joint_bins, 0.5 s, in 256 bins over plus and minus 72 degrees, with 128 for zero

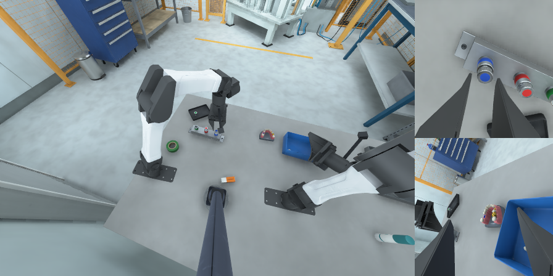R joints -55 2 140 66 18 106, 316 -360 981, 70 67 -27, 35 -64 -69, 75. L joints 39 23 89 67 90 46, 309 56 921, 2 -1 -100, -12 99 -2, 29. Camera -93 15 1481, 52 11 -85, 22 -98 0

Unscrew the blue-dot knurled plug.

128 128 128 128 128 128 255 140 134 118 131 128 29 98
